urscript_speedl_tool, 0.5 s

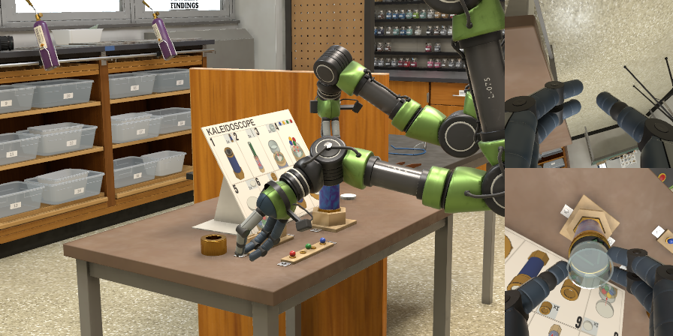R 186 348 2010, 0 100 -1, 8 -1 -100, 38, tips 0 -28 145, 12 27 147, -12 27 146. L -20 449 1501, -54 84 9, -60 -31 -74, 14, tips 0 17 145, 12 -14 147, -12 -15 147. Base. Camera 540, 0 19 98, 100 2 0

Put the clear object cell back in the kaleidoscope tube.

speedl(in_tool([0.002, -0.001, 0.025, 0.00, 0.00, 0.00]), a=5) # right
rq_move(209) # right
set_thumb([0.000, 0.000, 0.000]) # right
set_index([0.000, 0.000, 0.000]) # right
set_middle([0.000, 0.000, 0.000]) # right
speedl(in_tool([0.000, 0.000, 0.000, 0.00, 0.00, 0.00]), a=5) # left
rq_move(227) # left
set_thumb([0.000, 0.000, 0.000]) # left
set_index([0.000, 0.000, 0.000]) # left
set_middle([0.000, 0.000, 0.000]) # left
set_base([0.000, 0.000, 0.000])
